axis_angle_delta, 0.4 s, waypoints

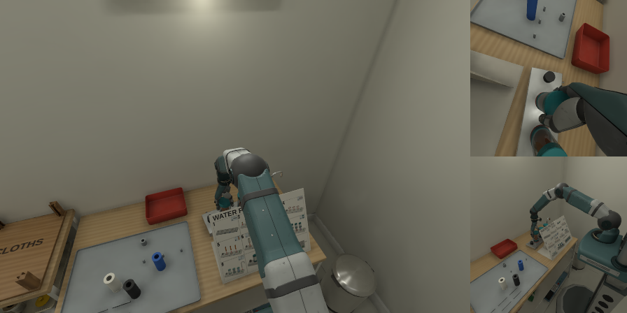R 640 -44 131, -27 -54 -80, 37 71 -60, 67, tips 20 46 122, 23 127 113, 4 129 120. Base. Camera 22 146 940, 74 -25 -62, -32 -95 0

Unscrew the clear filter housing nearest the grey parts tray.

position: 3.0 0.0 0.0; rotation: 0.00 0.00 1.00 56.2; gripper: 5.2; thumb: 0.0 1.2 -0.5; index: -0.1 -0.4 0.3; middle: 0.1 -0.5 0.2
base: 0.0 0.0 0.0
